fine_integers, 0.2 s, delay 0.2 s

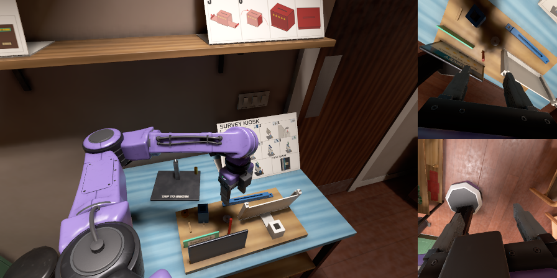R 344 -395 392, 0 0 -100, 0 -100 0, 94. L 425 311 239, 0 0 -100, 100 -4 0, 62. Base. Head 49 37. Camera 107 66 755, 52 60 -60, 75 -66 0
34403,-39524,39224,31416,-5,10,9400,42460,31083,23916,-22686,-21726,18,6200,0,0,0,8554,6456

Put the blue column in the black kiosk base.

34389,-39544,39220,31406,0,17,9400,39998,36255,19896,-26041,-17587,29,6200,-2,0,-3,8548,6457
